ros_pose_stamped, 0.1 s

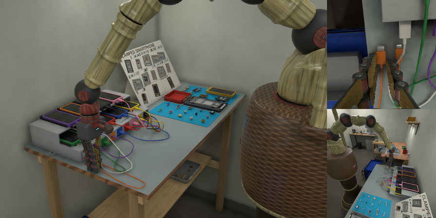R 645 277 20, -1 0 -100, -2 -100 0, 15. Base. Camera -38 994 662, 45 -80 -40, -87 -50 1
pose: {position: {x: 0.6447, y: 0.2770, z: 0.0198}, orientation: {x: 1.000, y: -0.011, z: -0.004, w: 0.002}}
gripper: {position: 0.0150}
base: {forward: 0.0000, left: 0.0000, turn_left: 0.000}

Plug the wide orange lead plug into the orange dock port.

pose: {position: {x: 0.6449, y: 0.2762, z: 0.0305}, orientation: {x: 1.000, y: -0.012, z: -0.004, w: 0.003}}
gripper: {position: 0.0004}
